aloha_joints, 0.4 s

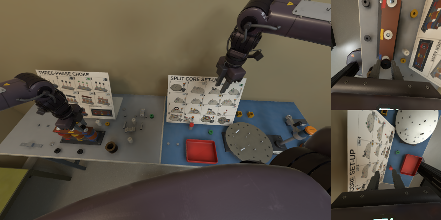R joints 136 61 -133 104 -84 20 36, 455 -355 312, 0 0 -100, -100 0 0, 33. L joints 104 51 -125 91 -66 8 22, 503 323 149, 0 0 -100, 95 -30 0, 27. Torso joints 867. Base. Camera 126 -17 707, 55 -14 -82, -24 -97 0
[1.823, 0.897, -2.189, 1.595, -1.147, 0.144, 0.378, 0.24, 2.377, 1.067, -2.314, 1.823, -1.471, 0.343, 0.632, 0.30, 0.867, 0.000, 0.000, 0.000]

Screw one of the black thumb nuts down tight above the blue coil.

[1.792, 0.893, -2.191, 1.580, -1.119, 0.130, 0.372, 0.16, 2.377, 1.066, -2.313, 1.822, -1.471, 0.343, 0.632, 0.30, 0.868, 0.000, 0.000, 0.000]
